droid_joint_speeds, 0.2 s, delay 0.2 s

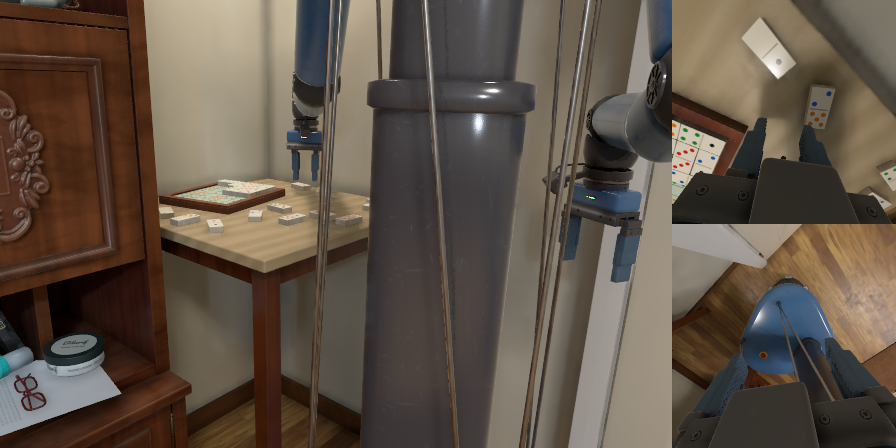R joints -4 -47 135 0 -88 54, 154 -210 813, 0 0 -100, -76 -65 0, 94. L joints 26 35 57 0 -93 -16, 579 462 834, -1 0 -100, 18 -98 0, 41. Torso joints 693. Base. Camera -712 -74 1078, 91 31 -26, 33 -94 2

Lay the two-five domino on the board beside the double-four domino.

[0.01, 0.00, 0.00, 0.00, 0.00, -0.01, 0.00, -0.08, 0.12, -0.36, 0.00, 0.21, 0.18, 0.56, 0.000, 0.000, 0.000, 0.00]
